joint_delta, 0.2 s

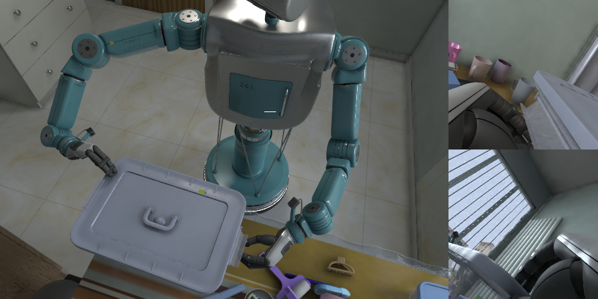R joints 95 68 -124 64 -146 -83 -128, 522 -371 943, 37 79 -48, 20 43 88, 14, tips 16 34 124, 21 62 124, 5 64 124. L joints 45 14 -24 78 70 -43 31, 644 30 890, 1 -94 -34, -100 -1 0, 2, tips 15 -38 124, 21 -56 125, 4 -55 125. Torso joints 235. Camera 918 17 1752, -55 -9 -83, -20 98 3

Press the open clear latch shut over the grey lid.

R511505496507487511506486t504539478i499475489m500486495 L506510504513500488513501t500501500i500500500m500500501
